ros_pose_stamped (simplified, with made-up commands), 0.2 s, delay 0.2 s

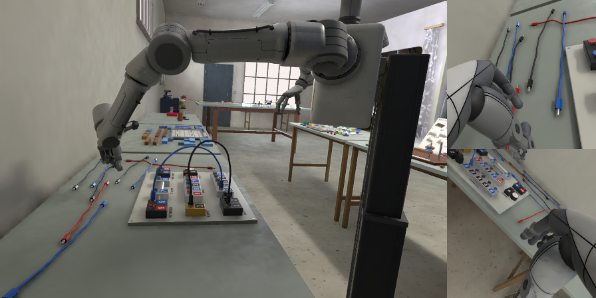R 309 -540 302, 0 0 -100, 71 71 0, 104, tips 9 -10 133, 25 112 135, 7 113 135, -11 113 131. L 768 236 97, -13 -18 -98, -85 53 1, 12, tips 16 -30 122, 18 -71 124, 7 -47 80, -11 -43 71. Base. Camera 17 1041 400, 38 -90 -20, -92 -40 5
right_pose: {position: {x: 0.3088, y: -0.5405, z: 0.3017}, orientation: {x: -0.382, y: -0.924, z: 0.001, w: 0.001}}
right_gripper: {position: 0.1037}
right_thumb: {thumb_x: 0.0087, thumb_y: -0.0101, thumb_z: 0.1330}
right_index: {index_x: 0.0249, index_y: 0.1123, index_z: 0.1349}
right_middle: {middle_x: 0.0065, middle_y: 0.1127, middle_z: 0.1353}
right_ring: {ring_x: -0.0114, ring_y: 0.1132, ring_z: 0.1313}
left_pose: {position: {x: 0.7679, y: 0.2365, z: 0.0967}, orientation: {x: 0.483, y: -0.869, z: 0.049, w: 0.100}}
left_gripper: {position: 0.0125}
left_thumb: {thumb_x: 0.0164, thumb_y: -0.0303, thumb_z: 0.1220}
left_index: {index_x: 0.0178, index_y: -0.0710, index_z: 0.1237}
left_middle: {middle_x: 0.0069, middle_y: -0.0470, middle_z: 0.0802}
left_ring: {ring_x: -0.0106, ring_y: -0.0434, ring_z: 0.0713}
base: {forward: 0.0000, left: 0.0000, turn_left: 0.000}

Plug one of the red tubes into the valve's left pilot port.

right_thumb: {thumb_x: 0.0088, thumb_y: -0.0099, thumb_z: 0.1331}
right_index: {index_x: 0.0249, index_y: 0.1122, index_z: 0.1349}
right_middle: {middle_x: 0.0065, middle_y: 0.1127, middle_z: 0.1354}
right_ring: {ring_x: -0.0114, ring_y: 0.1131, ring_z: 0.1314}
left_pose: {position: {x: 0.8177, y: 0.2231, z: 0.0703}, orientation: {x: 0.682, y: -0.694, z: 0.161, w: 0.163}}
left_gripper: {position: 0.0126}
left_thumb: {thumb_x: 0.0161, thumb_y: -0.0298, thumb_z: 0.1217}
left_index: {index_x: 0.0178, index_y: -0.0706, index_z: 0.1236}
left_middle: {middle_x: 0.0069, middle_y: -0.0471, middle_z: 0.0804}
left_ring: {ring_x: -0.0106, ring_y: -0.0434, ring_z: 0.0714}
base: {forward: 0.0000, left: 0.0001, turn_left: 0.000}
